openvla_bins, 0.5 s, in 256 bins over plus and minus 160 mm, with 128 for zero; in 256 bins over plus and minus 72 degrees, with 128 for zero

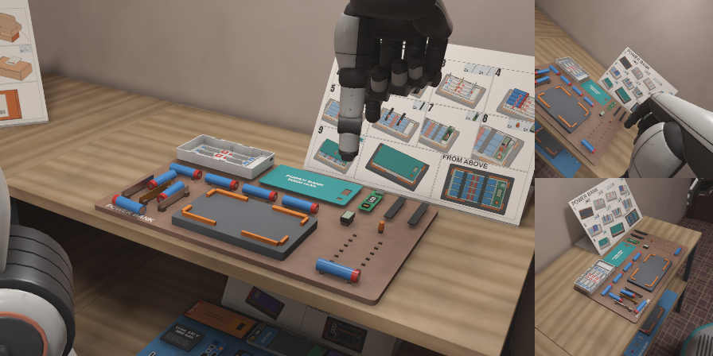R 112 -64 734, -5 91 42, 35 -38 86, 74, tips 22 1 176, 22 131 178, 9 62 106, -14 57 94, -30 56 85. Camera 527, 4 -90 -43

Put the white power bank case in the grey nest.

94 110 212 128 132 130 132 128 130 128 128 128 128 128 128 127 128 128 127 128 128 127
